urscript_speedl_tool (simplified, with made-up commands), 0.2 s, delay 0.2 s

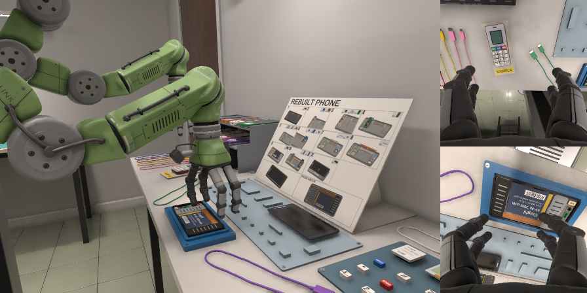R -28 249 603, 3 100 -4, -62 5 78, 84, tips 18 -50 147, 18 51 146, -18 52 147, -18 -50 147. L -145 129 997, 0 100 0, 36 0 -93, 126, tips 18 74 147, 18 -74 147, -18 -74 147, -18 74 147. Base. Camera 303, -1 19 98, 100 5 0

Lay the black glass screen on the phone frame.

right: speedl(in_tool([-0.072, -0.090, 0.002, -0.01, 0.00, -0.70]), a=5)
right: rq_move(93)
right: set_thumb([0.000, 0.006, 0.000])
right: set_index([0.000, 0.013, -0.001])
right: set_middle([0.000, 0.003, 0.000])
right: set_ring([0.000, -0.005, 0.000])
left: speedl(in_tool([0.000, 0.000, 0.000, 0.00, 0.00, 0.00]), a=5)
left: rq_move(0)
left: set_thumb([0.000, 0.000, 0.000])
left: set_index([0.000, 0.000, 0.000])
left: set_middle([0.000, 0.000, 0.000])
left: set_ring([0.000, 0.000, 0.000])
set_base([0.000, 0.000, 0.00])
